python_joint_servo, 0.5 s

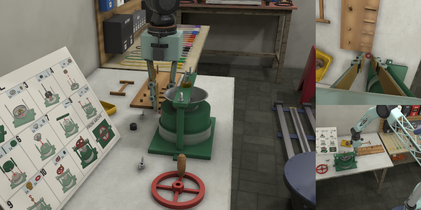R joints -32 56 90 0 34 -58, 764 453 35, 0 0 -100, -100 0 0, 27. Torso joints 145. Camera 560 1462 517, 19 -88 -43, -98 -21 -1
arm.servo_j([-0.553, 0.977, 1.576, -0.001, 0.589, -1.020])
arm.gripper.move(0.027)
torso.move(0.145)

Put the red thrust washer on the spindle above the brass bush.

arm.servo_j([-0.552, 0.992, 1.575, -0.001, 0.575, -1.021])
